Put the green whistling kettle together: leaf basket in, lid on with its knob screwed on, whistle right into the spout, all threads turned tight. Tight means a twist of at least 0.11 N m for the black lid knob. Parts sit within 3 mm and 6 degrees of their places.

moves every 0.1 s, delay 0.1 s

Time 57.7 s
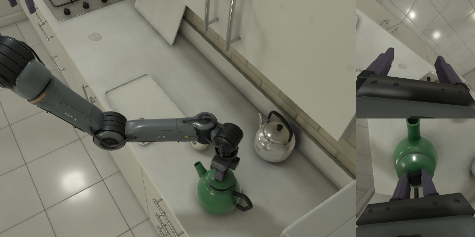C552 R536767399500600500556500583028e449713406 L337717570500600500412500547094e272624547

R500506500
R500505500
R500504500
hold
hold
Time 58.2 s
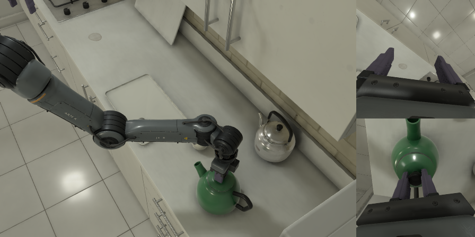C552 R536769398500600501556499583028e449713407 L337717569500600500412500547094e272624547

R500500500500500500500
hold
hold
hold
R500500500500500500520
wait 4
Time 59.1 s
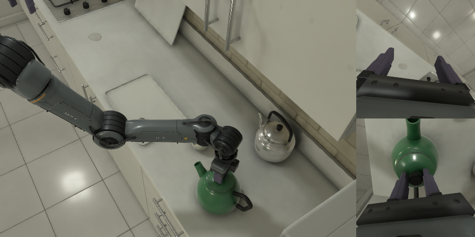C552 R536769398501600501556499583042e449713407 L337717569500600500412500547094e272624547

hold
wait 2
R498486501499500500500
R494473505499499500503
R482476519500496498500
R468488534501493496500
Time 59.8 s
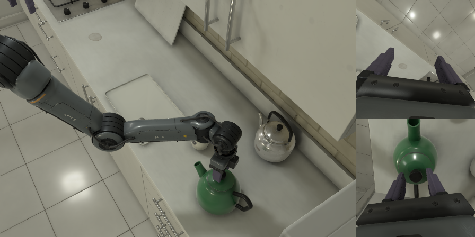C552 R535763399501600500555499583048e447714405 L337717569500600500412500547094e272624547

R459499542502491496500
R459503542501490495503
R460507542501488494500
R460510542501487493500
R461511542501485492500
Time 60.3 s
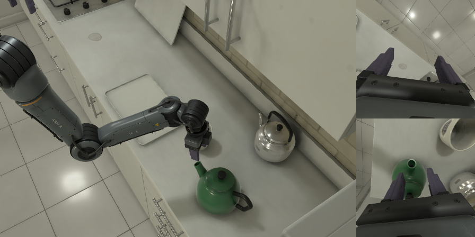C552 R515761420511599503540493592051e426726404 L337717569500600500412500547094e272624547

R462511541501484491500
R462512541500484491500
R462512541499484490500
R463513541499484489500
R463514541498484490500
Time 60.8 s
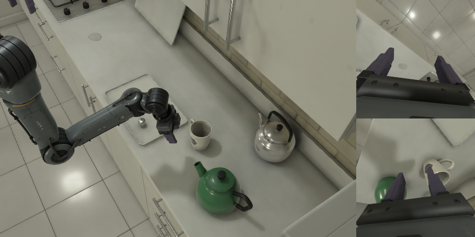C552 R494767443526596508509489599051e401731404 L337717569500600500412500547094e272624547

R463515541498485490500
R464516540498486491500e491497480
R463517541498488492500e503498483
R464519541498490492500e510499490
R464524538498491493500e508500502
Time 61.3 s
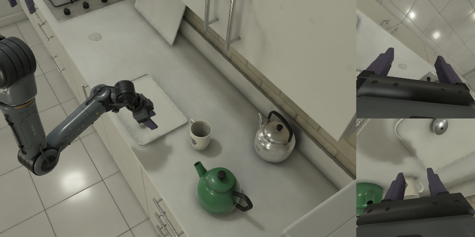C552 R473775465540590514481494598051e393730394 L337717569500600500412500547094e272624547

R468526535498492495500
R479527525498494496500
R491525513499496497500
R497515505
hold
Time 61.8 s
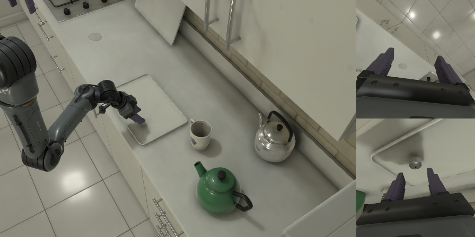C552 R459789481548586516468500595051e393730398 L337717570500600500412500547094e272624547

hold
hold
R503505500
R505510501
R504514501
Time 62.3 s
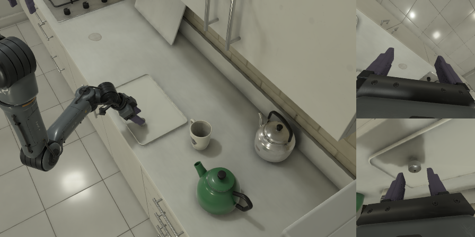C552 R460791481548586516468500595051e393730398 L337717569500600500412500547094e272624547

R502516500
R502514500
R502510501
R501505501
R500502500
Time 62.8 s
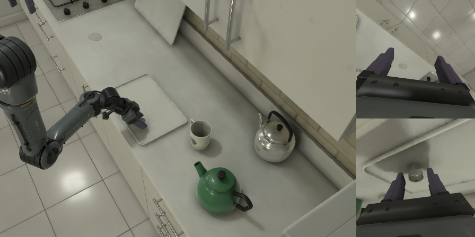C552 R461799481548586516468500595051e392730400 L337717569500600500412500547094e272624547

hold
R500500500500500500460
R500500500500500500460
R500500500500500500460
hold
R500500500500500500463
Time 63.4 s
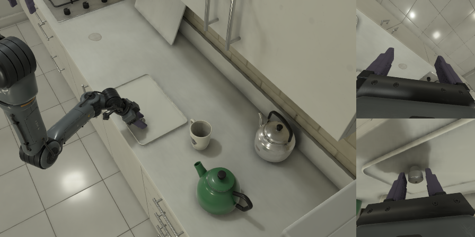C552 R461799482548586516468500595037e392730400 L337717569500600500412500547094e272624547

hold
hold
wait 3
R503485496499498500500
R509471490497496499500
R519468477494491497500
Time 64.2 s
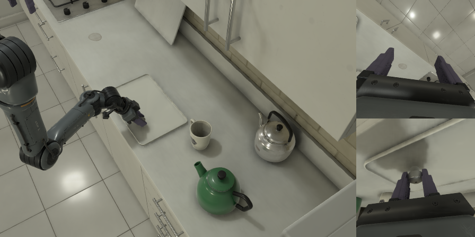C552 R462795480547586516466501594030e392730399 L337717570500600500412500547094e272624547

R527471467491487496500
R533474460488484496500
R535477460487481495500
R535479459485478495500
R534481459484477494500
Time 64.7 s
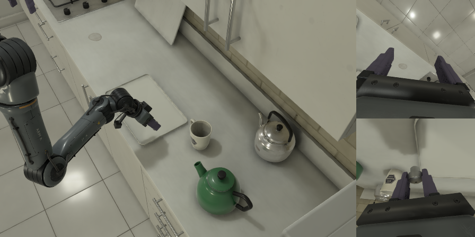C552 R477781463550586513444520581030e401727382 L337717570500600500412500547094e272624547

R534482460483477494500
R534484459483477494500
R536485458484478495500
R536487457485480496500
R536490457487483497500
